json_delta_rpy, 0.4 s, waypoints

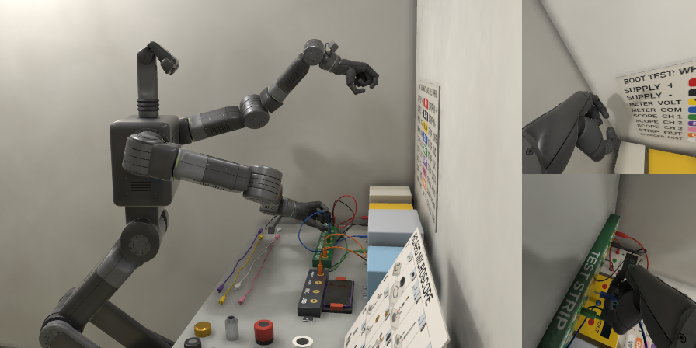R 582 20 815, 72 -55 -42, 61 79 0, 0, tips 18 36 106, 19 58 107, 7 45 62, -10 43 56, -22 42 50. L 723 62 1259, 39 -20 -90, -91 -27 -33, 9, tips 17 -30 106, 18 -64 108, 6 -44 74, -10 -40 66, -22 -39 59. Base. Camera 271 -1491 1339, 5 98 -21, 100 -7 -5

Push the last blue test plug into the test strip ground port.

{"right": {"position": {"x": 1.9, "y": 1.4, "z": -2.7}, "rotation": {"roll": 3.0, "pitch": -1.1, "yaw": 0.0}, "thumb": {"thumb_x": 0.8, "thumb_y": 7.0, "thumb_z": -3.2}, "index": {"index_x": 1.2, "index_y": -8.0, "index_z": -4.0}, "middle": {"middle_x": 0.0, "middle_y": -0.2, "middle_z": 0.5}, "ring": {"ring_x": 0.0, "ring_y": 0.5, "ring_z": -0.5}, "little": {"little_x": 0.4, "little_y": 0.0, "little_z": -0.1}}, "left": {"position": {"x": 0.1, "y": 1.2, "z": -0.3}, "grip": 0.10, "thumb": {"thumb_x": 0.0, "thumb_y": 0.1, "thumb_z": 0.0}, "index": {"index_x": -0.5, "index_y": -0.6, "index_z": 0.0}, "middle": {"middle_x": 0.0, "middle_y": -0.2, "middle_z": 0.4}, "ring": {"ring_x": -0.1, "ring_y": 0.8, "ring_z": -0.9}, "little": {"little_x": 0.6, "little_y": -0.3, "little_z": -0.9}}, "base": {"forward": 0.0, "left": 0.2, "turn_left": 0.0}}
